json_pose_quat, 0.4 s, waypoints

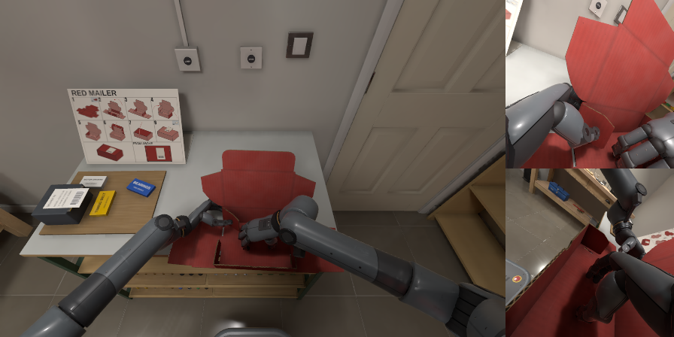R 396 -19 818, 0 0 -100, 8 100 0, 55, tips 16 9 123, 27 81 124, 6 81 124, -16 82 121. L 482 78 847, -4 -90 -42, -100 4 1, 27, tips 17 -28 123, 26 -71 125, 6 -71 125, -14 -68 121. Base. Head 0 50. Camera 125 0 1516, 65 0 -76, 0 -100 0
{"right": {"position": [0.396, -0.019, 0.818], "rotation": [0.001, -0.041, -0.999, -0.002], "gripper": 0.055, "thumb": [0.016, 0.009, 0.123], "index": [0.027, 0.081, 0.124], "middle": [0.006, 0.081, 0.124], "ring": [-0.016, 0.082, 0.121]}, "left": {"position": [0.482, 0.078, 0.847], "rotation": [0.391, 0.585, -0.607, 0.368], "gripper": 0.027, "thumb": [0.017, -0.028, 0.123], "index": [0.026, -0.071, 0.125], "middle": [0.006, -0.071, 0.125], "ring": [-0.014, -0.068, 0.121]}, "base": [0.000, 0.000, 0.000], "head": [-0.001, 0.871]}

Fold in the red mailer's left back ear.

{"right": {"position": [0.394, -0.021, 0.809], "rotation": [0.004, -0.041, -0.999, 0.001], "gripper": 0.053, "thumb": [0.017, 0.012, 0.123], "index": [0.027, 0.082, 0.125], "ring": [-0.015, 0.082, 0.121]}, "left": {"position": [0.487, 0.074, 0.846], "rotation": [0.391, 0.586, -0.607, 0.368], "gripper": 0.000, "thumb": [0.017, -0.041, 0.121], "index": [0.024, -0.061, 0.123], "middle": [0.006, -0.066, 0.124], "ring": [-0.014, -0.065, 0.121]}, "head": [-0.003, 0.870]}
